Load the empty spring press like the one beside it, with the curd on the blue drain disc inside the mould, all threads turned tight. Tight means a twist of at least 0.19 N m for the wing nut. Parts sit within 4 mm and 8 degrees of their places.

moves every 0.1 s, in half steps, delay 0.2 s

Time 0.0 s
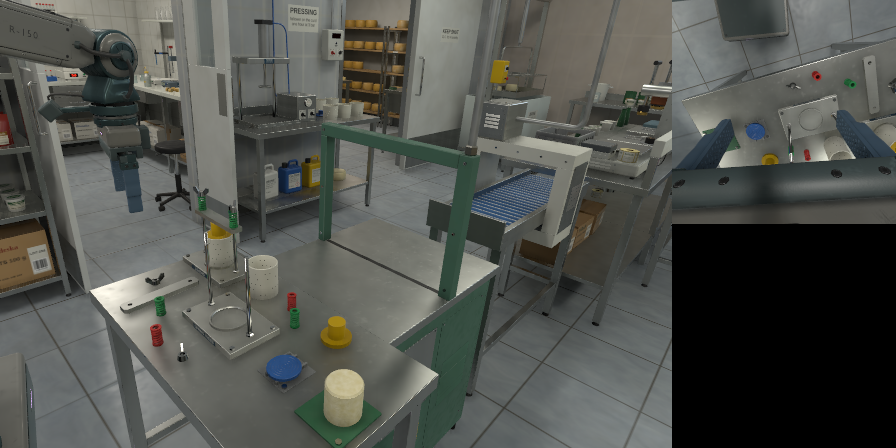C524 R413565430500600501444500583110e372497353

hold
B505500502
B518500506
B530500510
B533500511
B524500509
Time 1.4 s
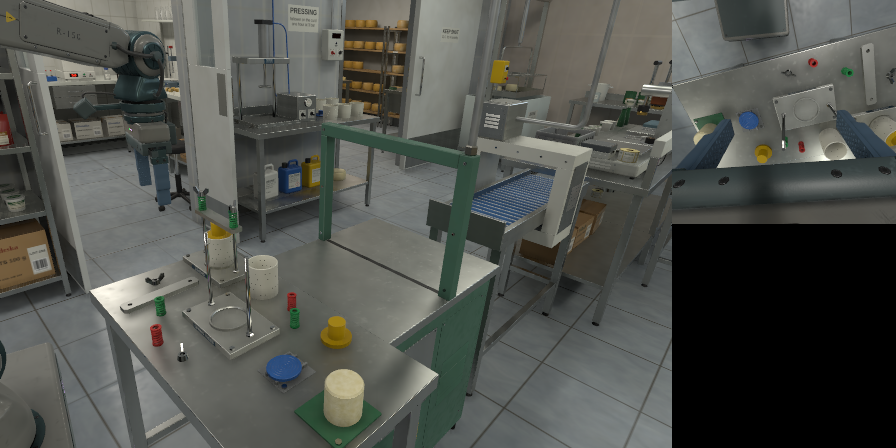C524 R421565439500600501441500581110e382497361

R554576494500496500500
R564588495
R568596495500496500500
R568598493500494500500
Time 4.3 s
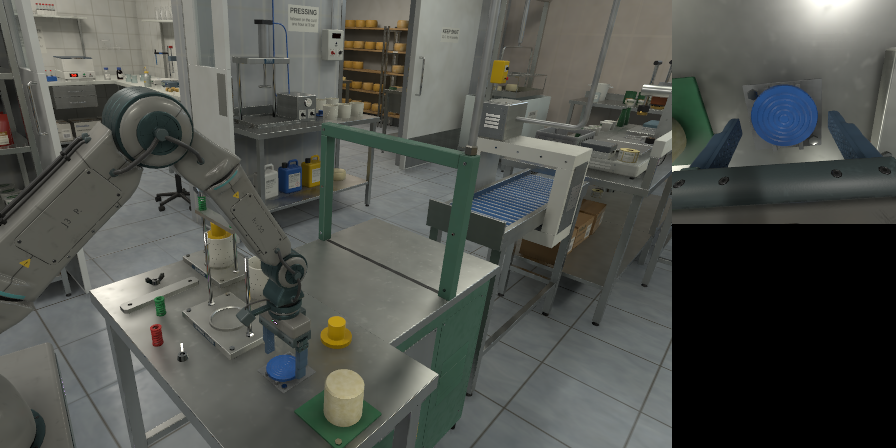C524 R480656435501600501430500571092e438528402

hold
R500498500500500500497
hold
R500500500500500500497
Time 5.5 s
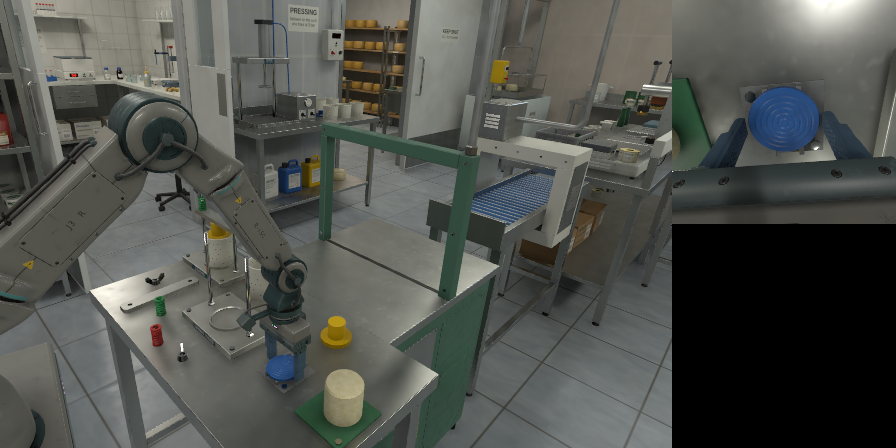C524 R480658436501600501430500571080e439530403

hold
R500500500500500500497
hold
R500500500500500500497
hold
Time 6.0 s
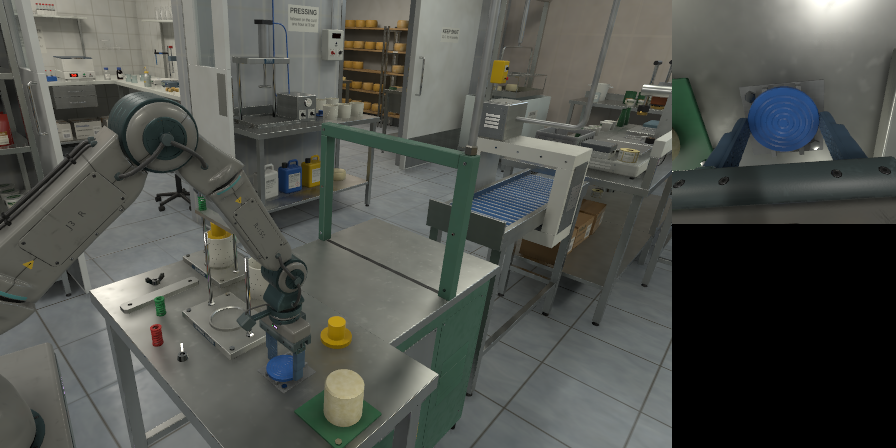C524 R480659436501600501430500571074e439530403

R500500500500500500497
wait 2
R500470498
R500440498
R500420500
R500416500
R500414500
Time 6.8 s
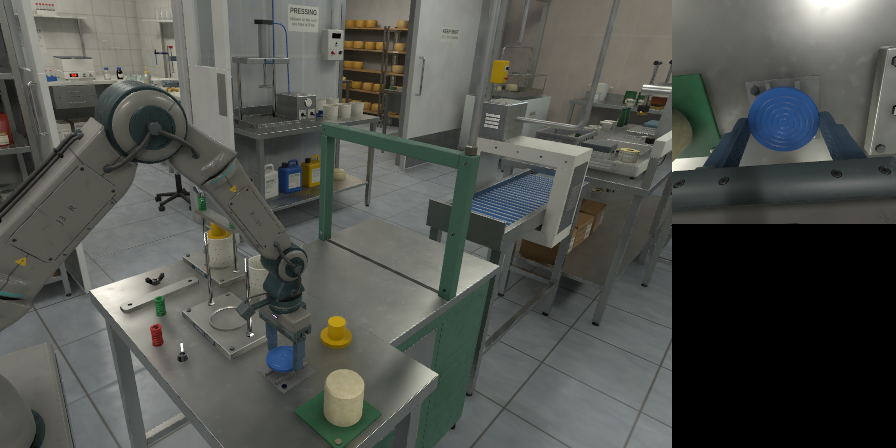C524 R480650435501600501430500571074e436526401

R498412500
R490414504
R480420508
R458436514
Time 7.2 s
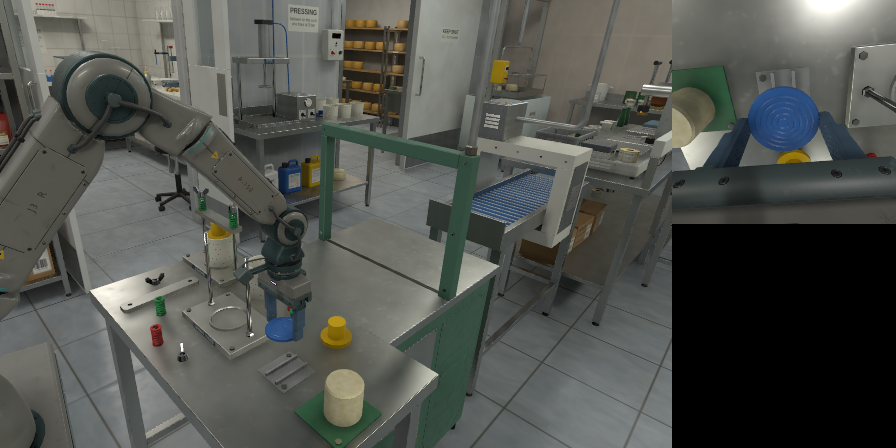C524 R480631435501600501430500571074e428517394

R434456521
R410492529
R396524535
R392544535
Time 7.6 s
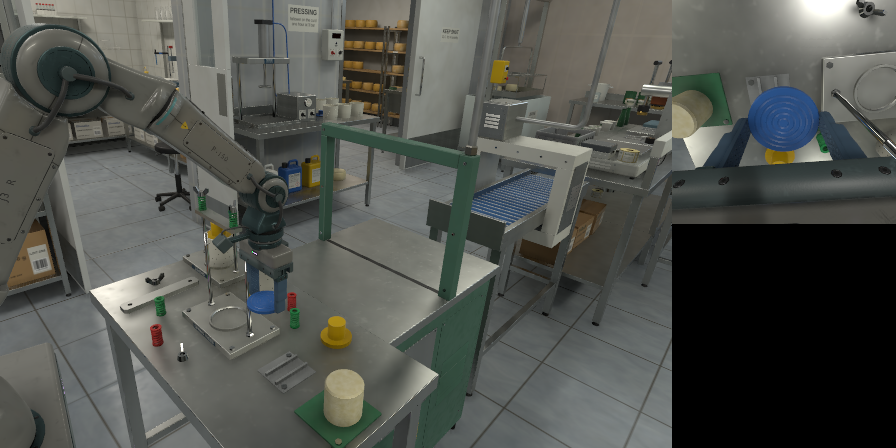C524 R466620440501600501430500571074e416509390

R394550533
R396552535
R402552539
R420554551
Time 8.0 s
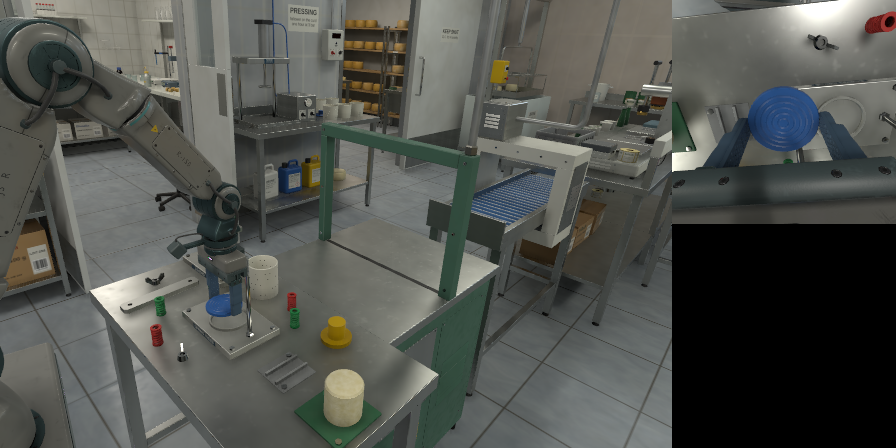C524 R442630448501600501430500571074e409509396

R447558562
R485554568
R517546568
R539536564
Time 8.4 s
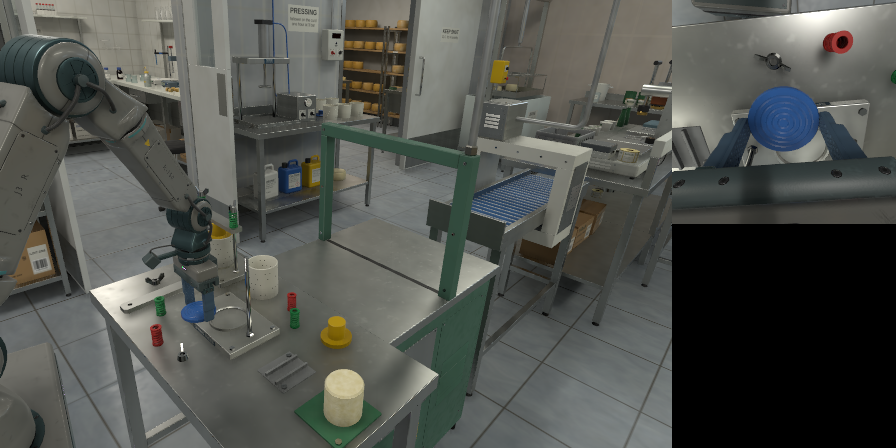C524 R430641458501600500430500571074e407513405

R549530558
R548522546
R538516534
R520508518
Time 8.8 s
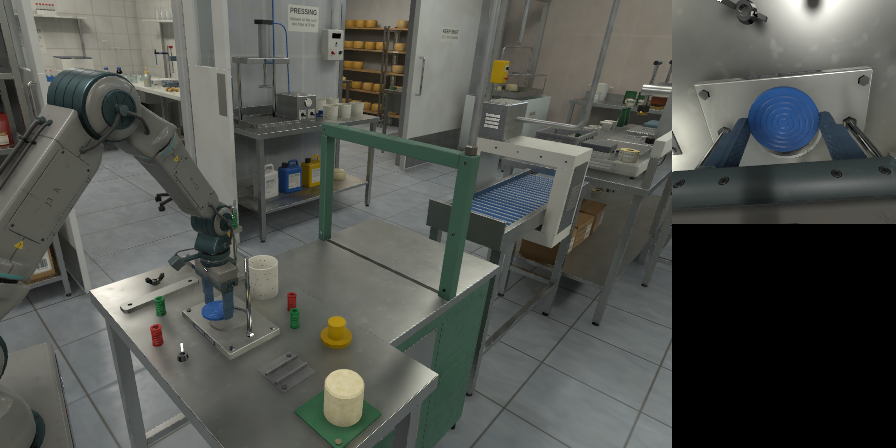C524 R438649472500600500430500571074e413524417

hold
hold
hold
R500512502
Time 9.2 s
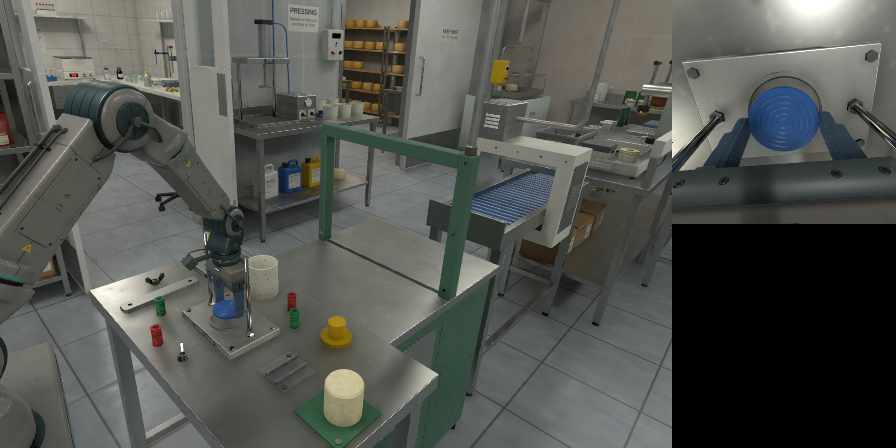C524 R442650475500600501430500571074e416528420

R500522502
R500522502
R500516502
R500514500
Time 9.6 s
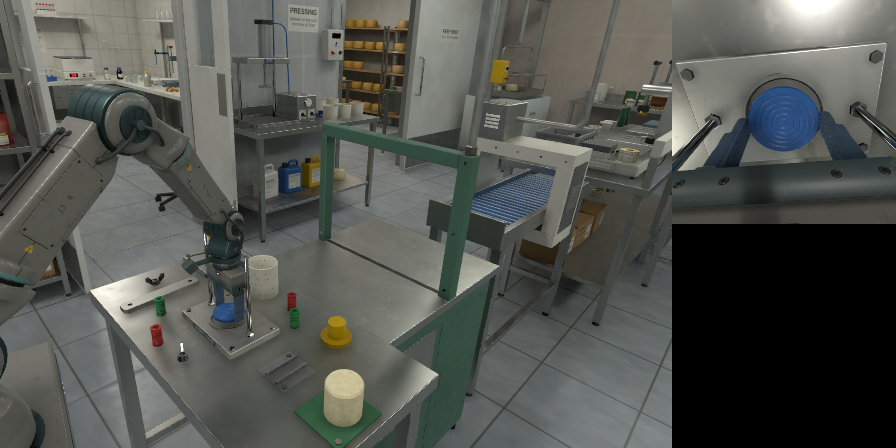C524 R442653476500600501430500571074e417530421

R500512500500500502500
R500506500
hold
hold
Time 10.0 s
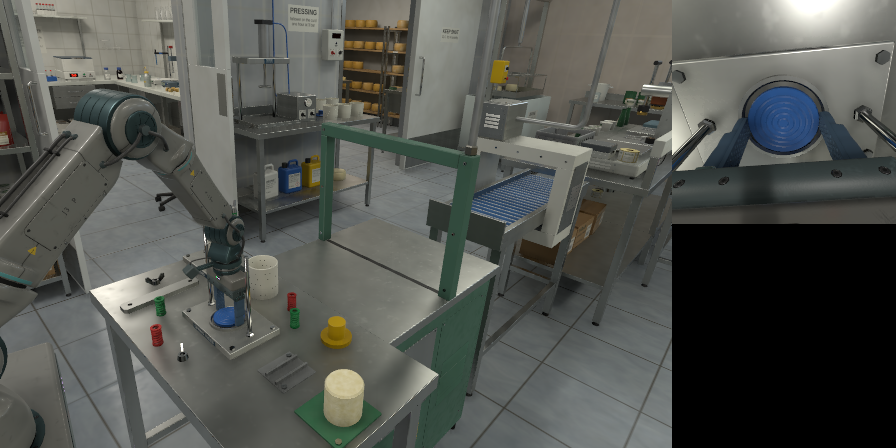C524 R442656476500600501430499571074e418532423

R500502500500500500510
hold
hold
hold
R498490496500500500508
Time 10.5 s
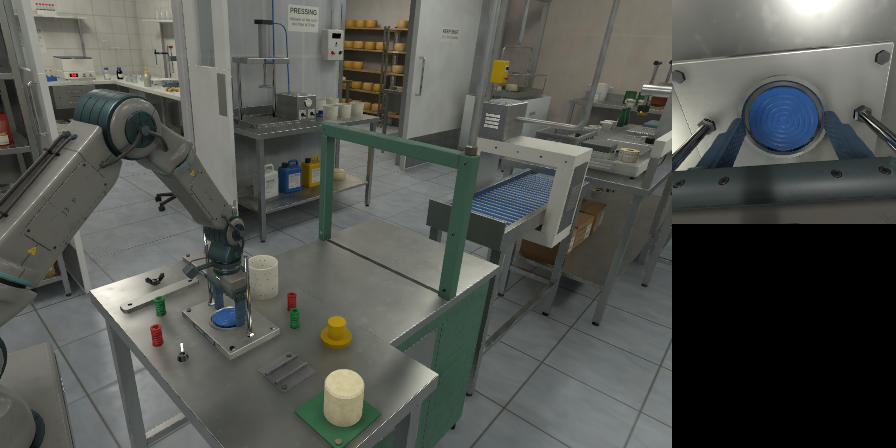C524 R442656476500600500430500571084e418532423

R494468492
R480462478
R456476456
R447490438
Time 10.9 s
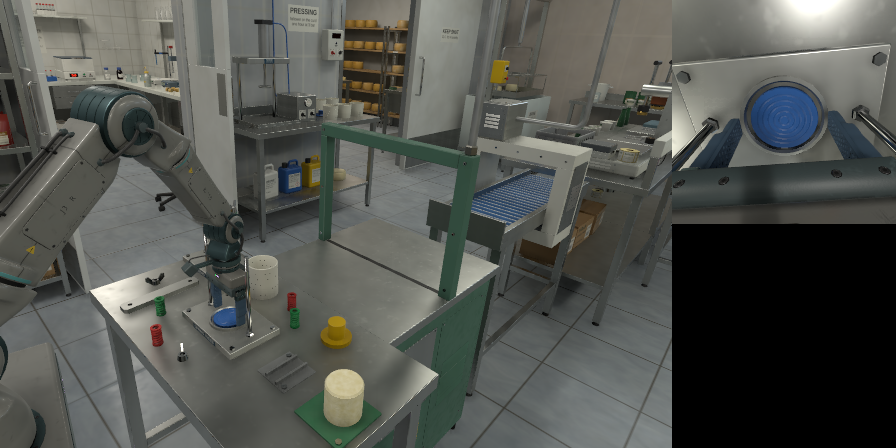C524 R442653475500600500430500571092e417529421

R451494426
R475492418
R509486412
R545482414500500502500
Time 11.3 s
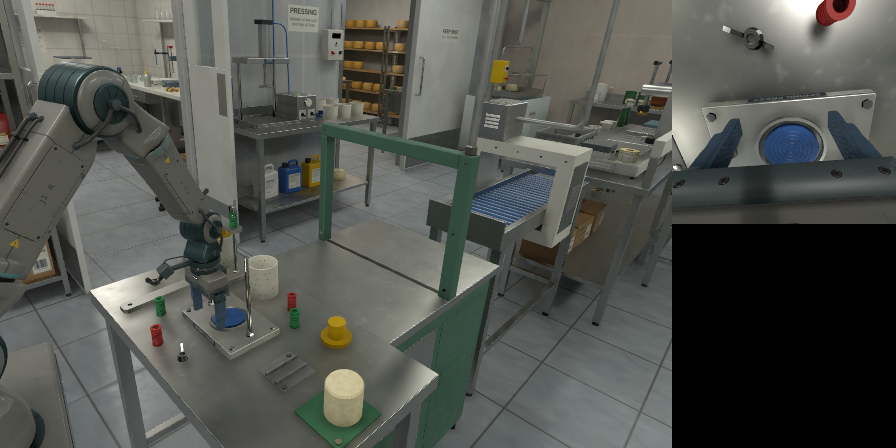C524 R432650463500600501430500571092e411521414

R577480427
R597480437
R604478445
R604478447500500500500
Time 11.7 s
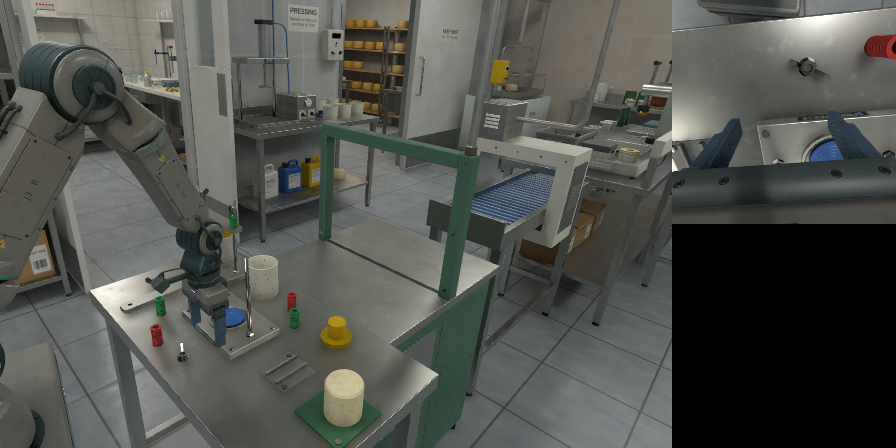C524 R440646445500600501430499571092e415515403

R604478447
R602480445
R602480445
R604478447
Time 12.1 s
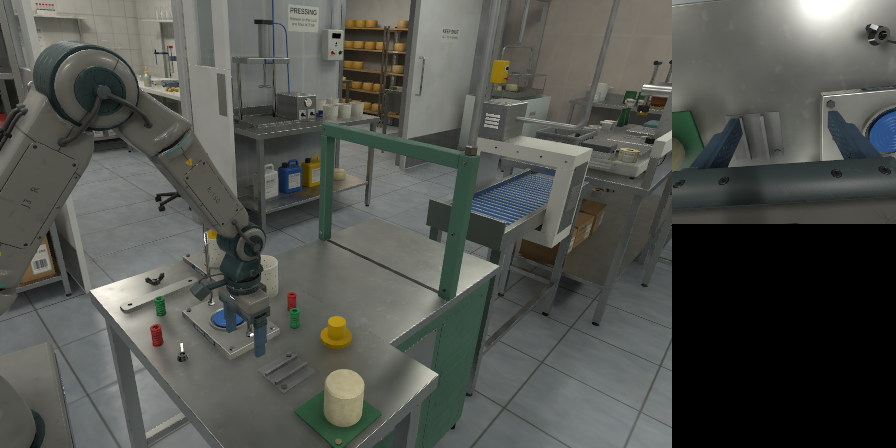C524 R463641433500600501430499571092e425514393

R604478447
R604480445
R604480445
R596486451
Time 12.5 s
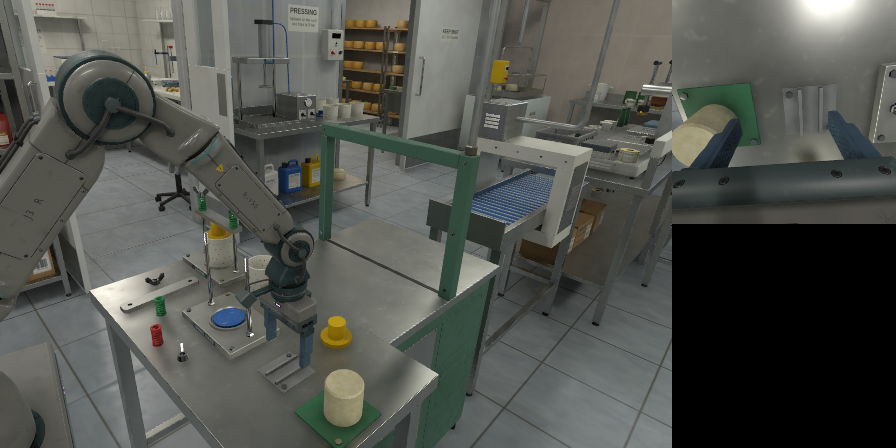C524 R489636420499600501430499571092e436518385

R582496457
R558514469
R532532484
R512532496
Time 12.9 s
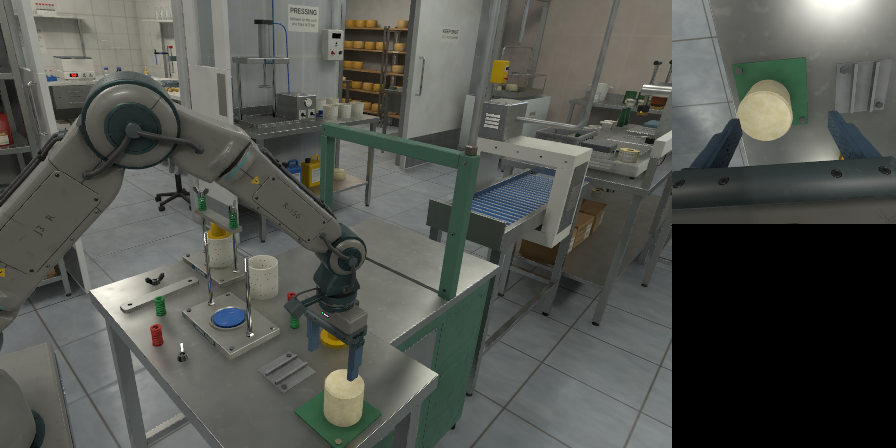C524 R507634411499600501429499571092e443522381

hold
hold
hold
R500500500
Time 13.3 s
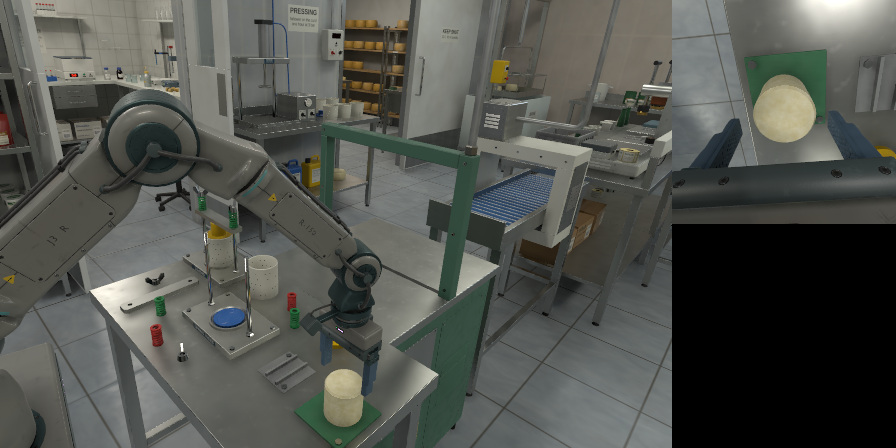C524 R511639408500600501430499571092e448526381

R500512500
R502530500502500500500
R502544502
R500548502
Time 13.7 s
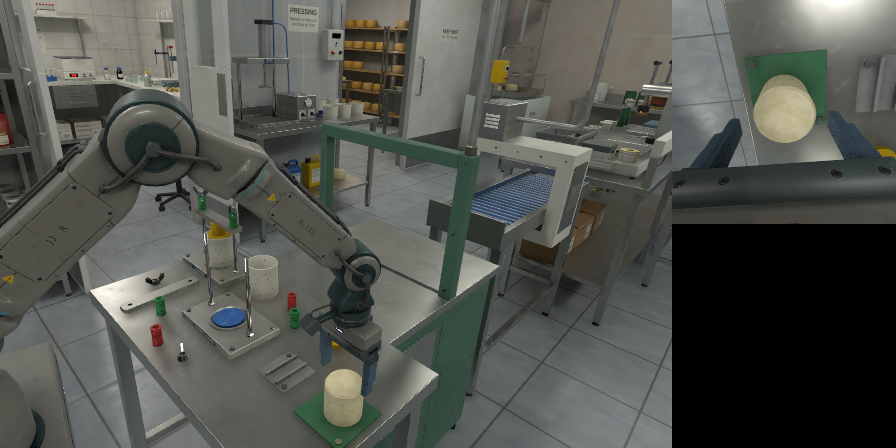C524 R511641408500600501430499571092e449528381

R498546502
R500542500
R500530500
R500514500
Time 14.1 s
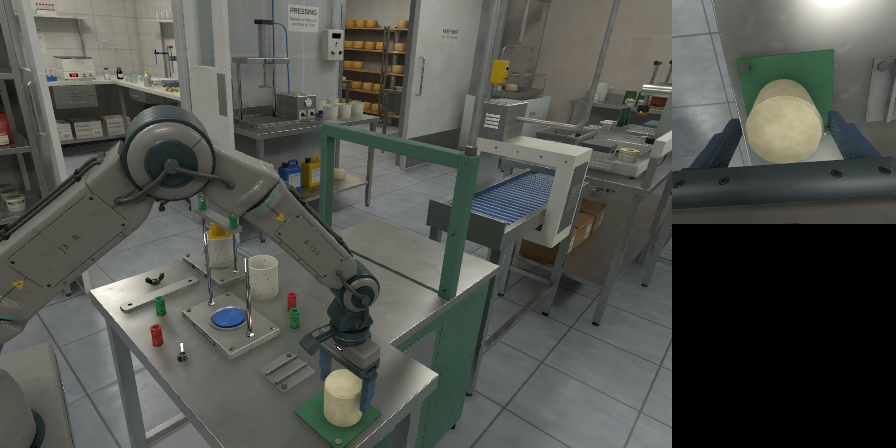C524 R511650409500600501430499571092e452532382

hold
hold
R500500500500500500497
hold
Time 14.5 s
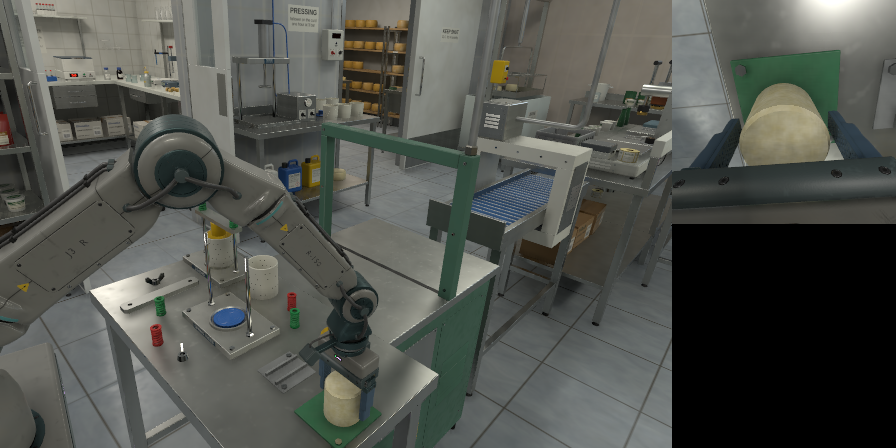C524 R511654409500600501430499571092e454534383

R500500500500500500497
hold
R500498500500500500497
hold
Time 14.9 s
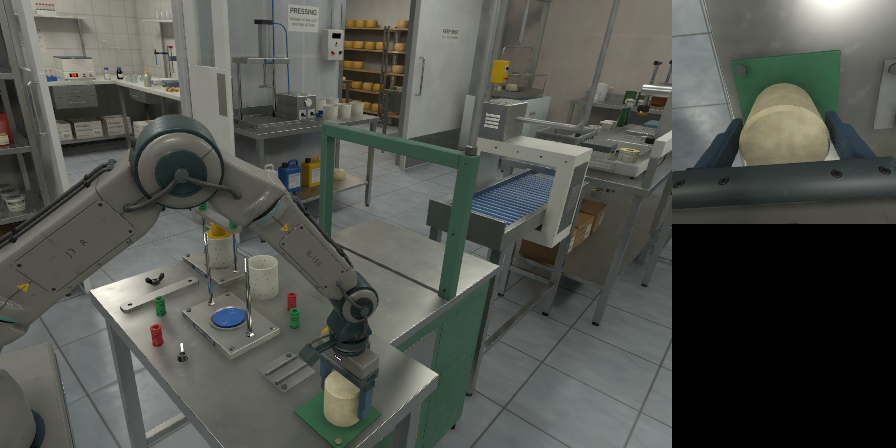C524 R511654409500600501430499571086e454534383

R500500500500500500497
hold
R500500500500500500497
hold
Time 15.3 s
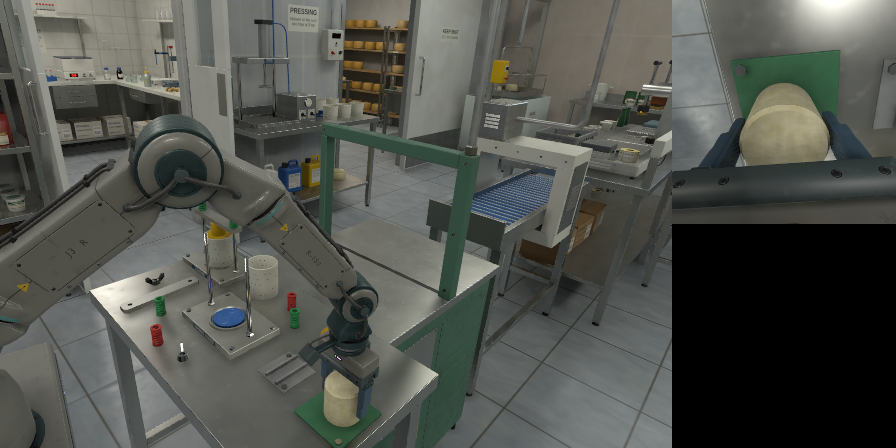C524 R511654409500600501430499571080e454534383

R500500500500500500497
hold
R500500500500500500497
hold
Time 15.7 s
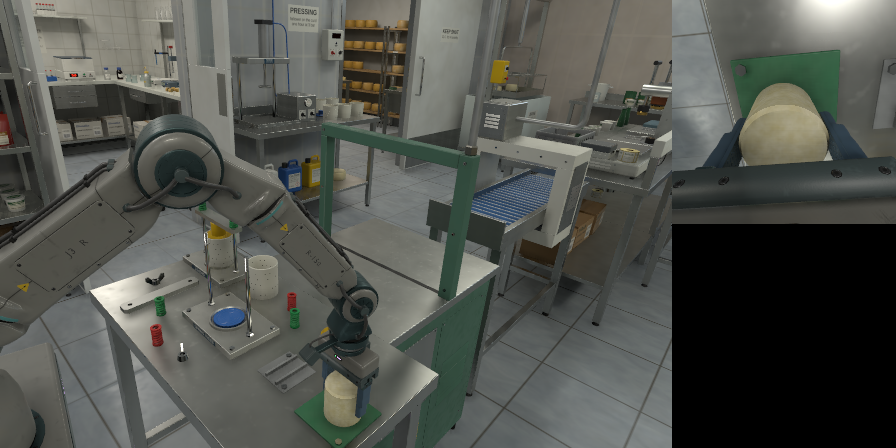C524 R511654409500600501430499571074e454534383

R500500500500500500497
hold
R500500500500500500497
hold
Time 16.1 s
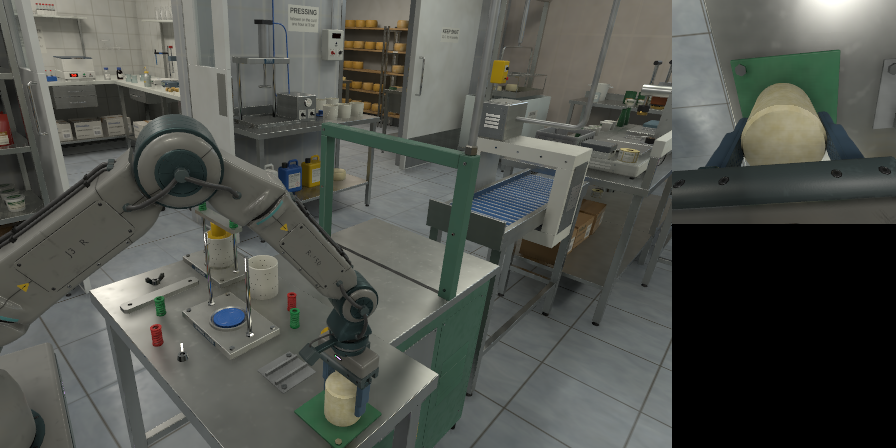C524 R511654409500600501430499571070e454534383

R500500498500500500497
hold
R500500500500500500497
R500500500
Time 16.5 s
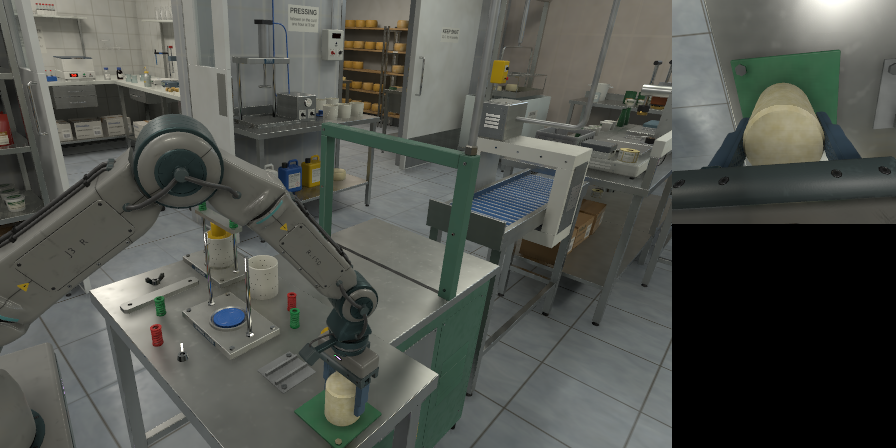C524 R511654409500600501430499571067e454534383

R500502500500500502497
hold
R500502500502500500497
hold
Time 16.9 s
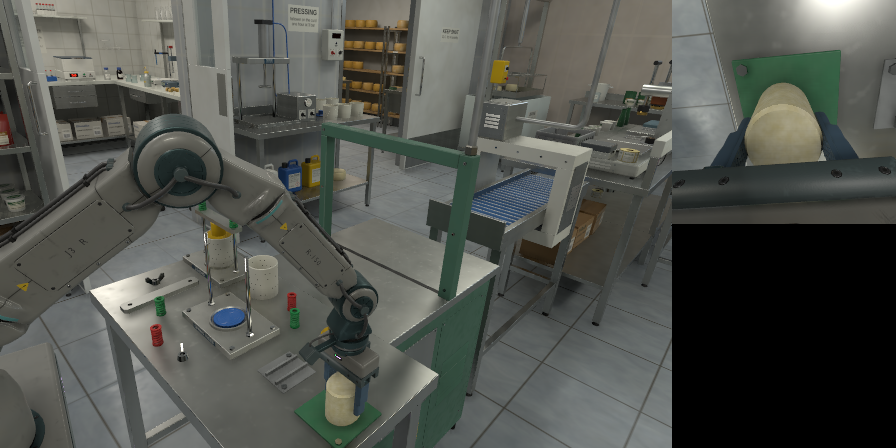C524 R511653409500600501430499571064e454534383

R498502500500500502497
R498502500500500502500
R500502500500500500497
hold
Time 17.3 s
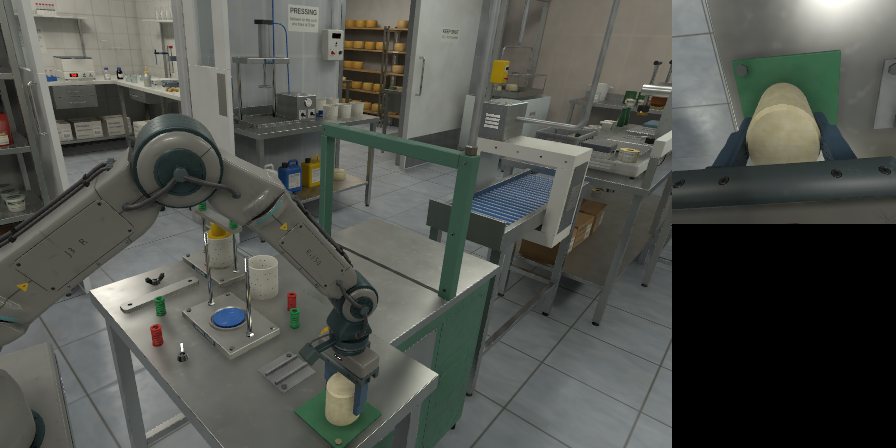C524 R511653409500600501430499571061e453534383

R500502500502500502497
hold
R500502500500500500497
R500502502500500500500
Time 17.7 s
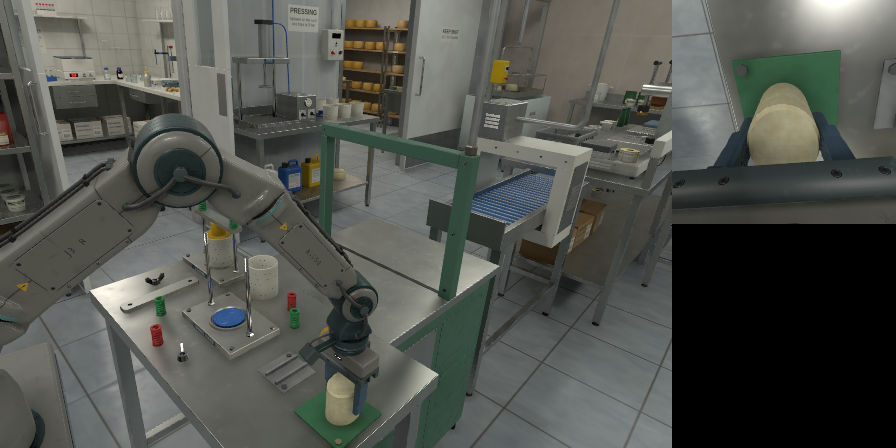C524 R511653409500600501430499571060e453534383

R500502500500500500497
R500486500
R500456500
R494430510
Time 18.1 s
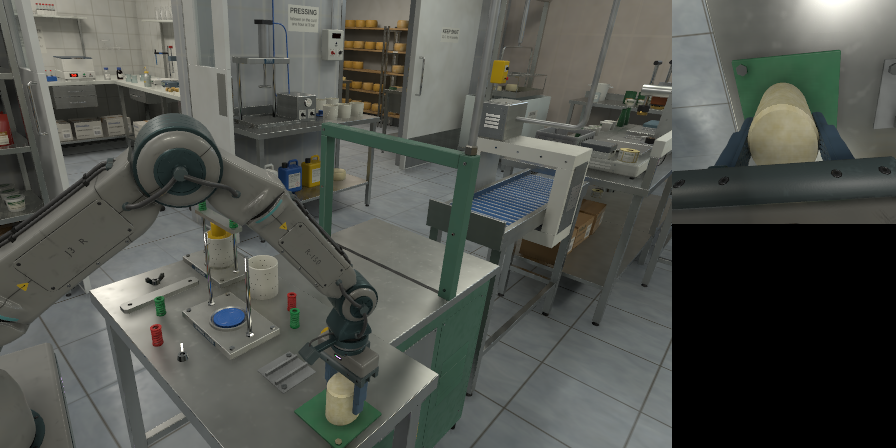C524 R511653409500600501430500571059e453534383

R484418524
R466434550
R447462580
R433484599
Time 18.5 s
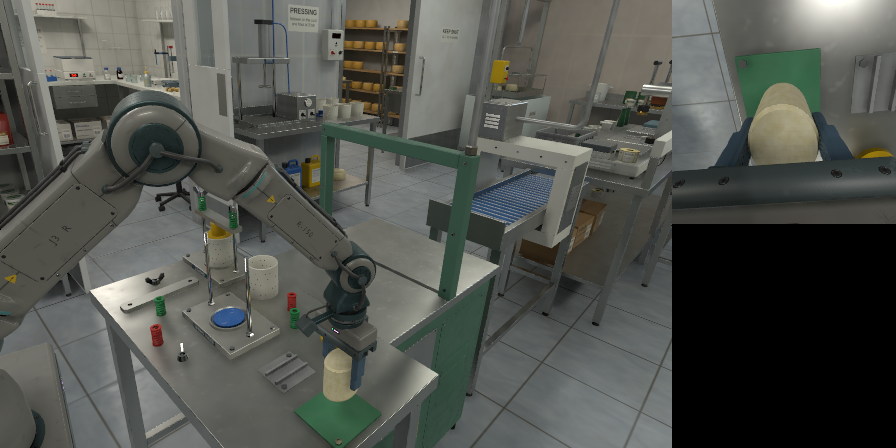C524 R509639412500600501430500571058e448527382

R429492605
R427492605
R427492603
R427494605
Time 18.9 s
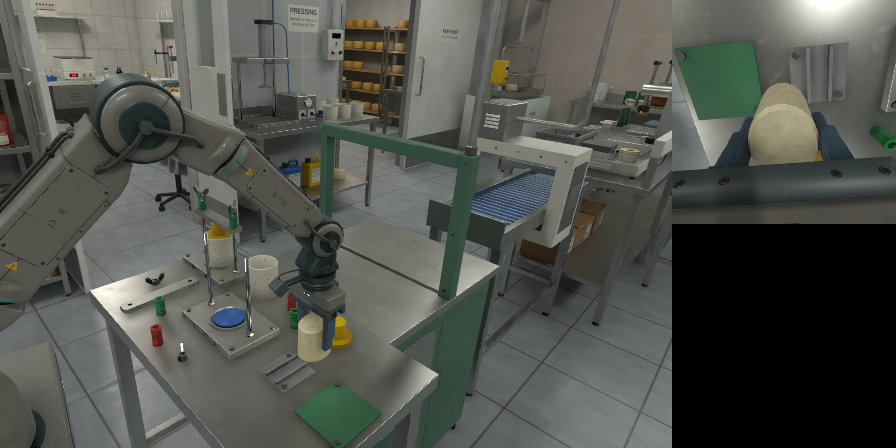C524 R494636434500600501430499571058e439523391

R429494605
R429492605
R427492603
R427494605
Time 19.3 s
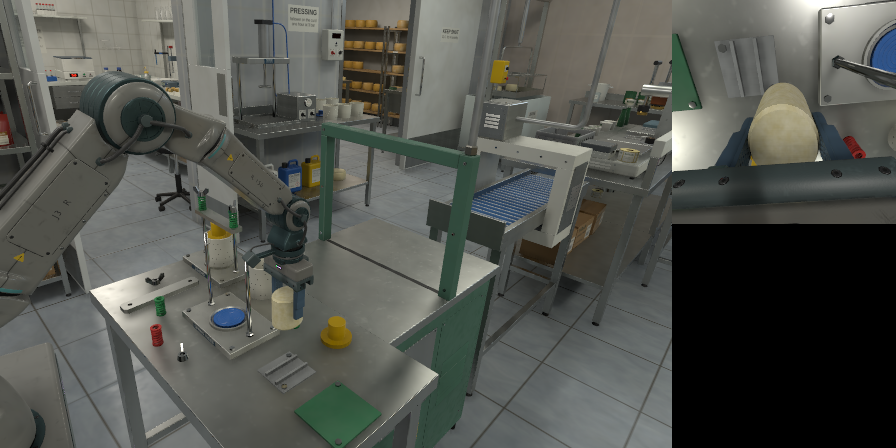C524 R478635457500600501430499571058e431523403

R429494605
R429500587
R427508557
R428520517
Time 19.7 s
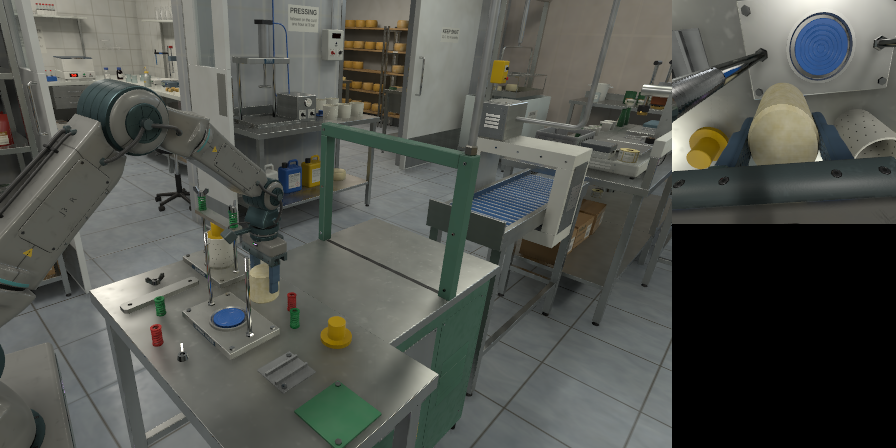C524 R462634479500600501430499571058e424527414

R432532477
R444534458
R458528458
R472518472
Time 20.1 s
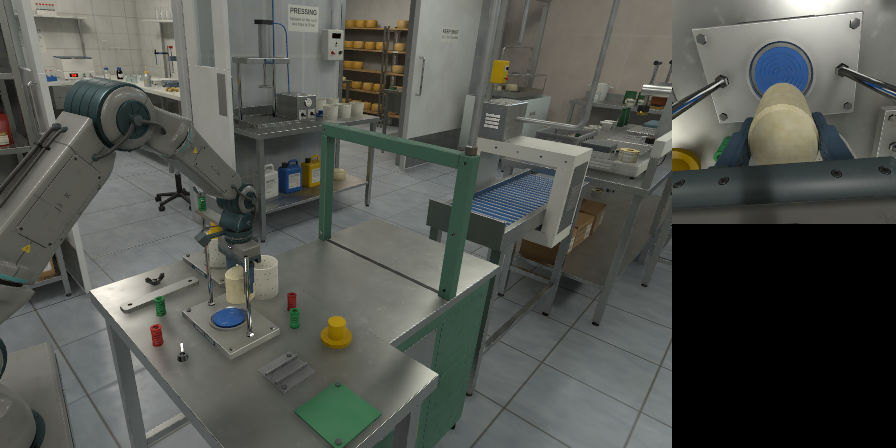C524 R447640481500600501430499571058e418527418

R488506486
hold
hold
R500498500
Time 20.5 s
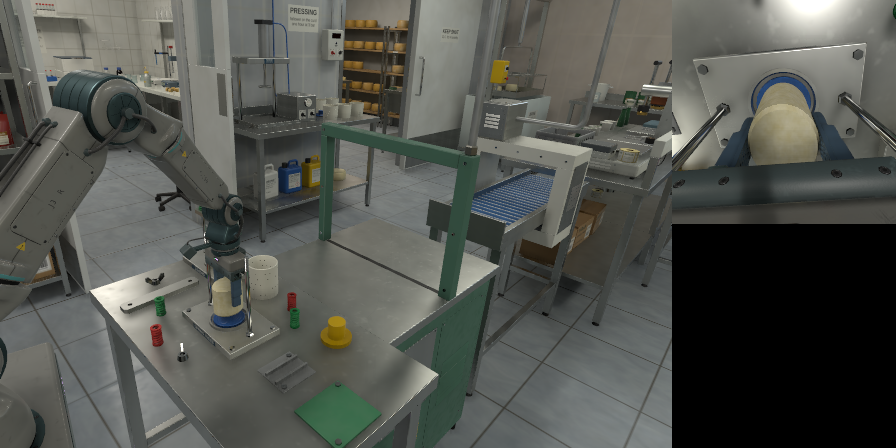C524 R442643476500600502430499571058e415524417

R500506500
R500518500
R500522500498500500500
R500518500
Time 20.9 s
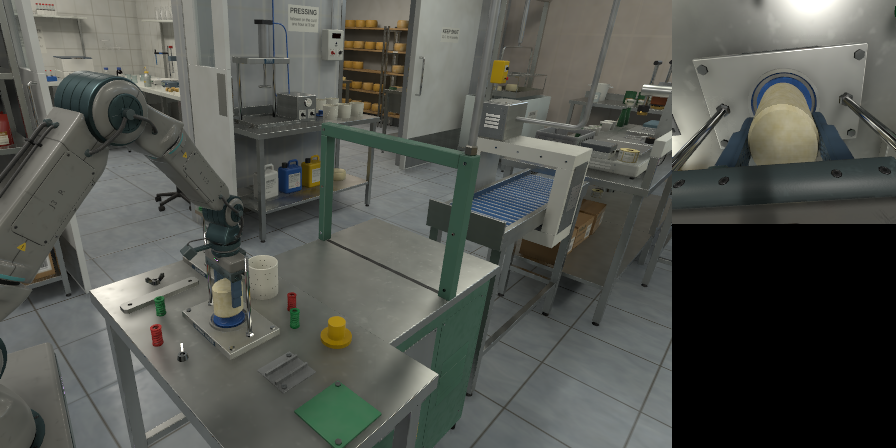C524 R442645476500600502430499571058e416525417

R500512500
hold
hold
R500500500500500500530
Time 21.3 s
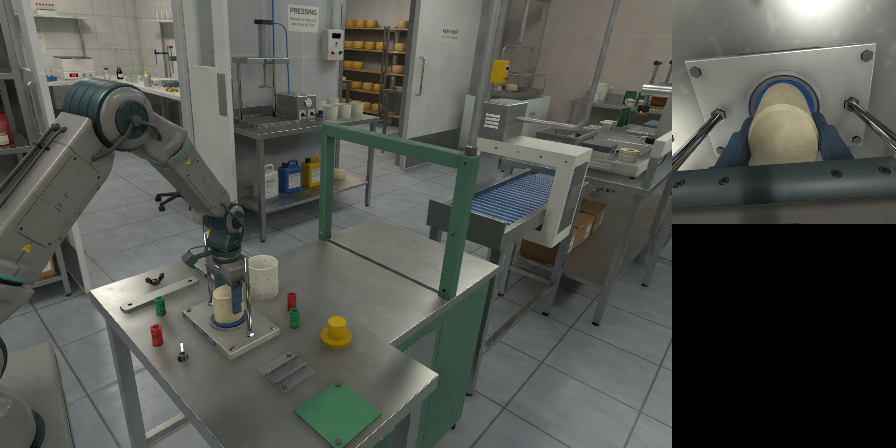C524 R442648476500600501430499571058e417527419

hold
hold
hold
R500496498
